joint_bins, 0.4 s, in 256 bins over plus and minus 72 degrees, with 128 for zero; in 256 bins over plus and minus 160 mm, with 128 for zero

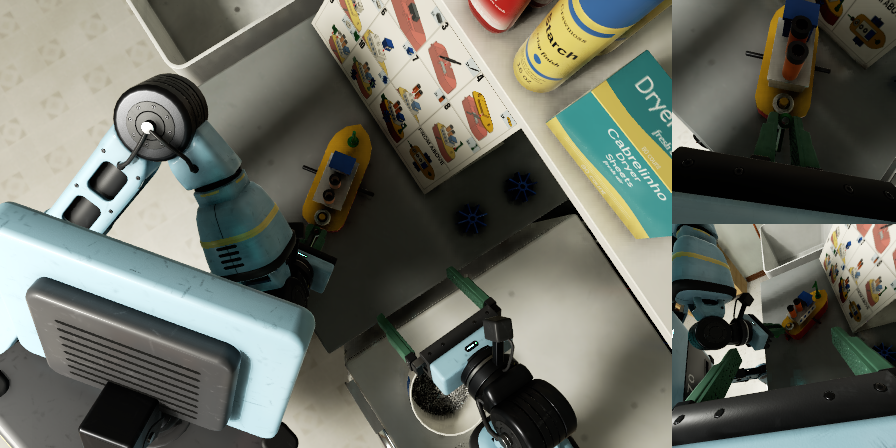R joints 101 43 -30 108 -67 89 -6, 458 -145 317, 5 80 -60, 97 -18 -17, 110. L joints 144 6 -109 124 -102 90 140, 417 38 95, 54 23 -81, 39 -92 -1, 15. Torso joints 382. Base. Camera 405 -33 1069, 5 6 -100, 73 -69 0

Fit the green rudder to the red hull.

128 128 128 128 128 128 128 255 126 126 124 127 125 126 132 16 128 128 128 128
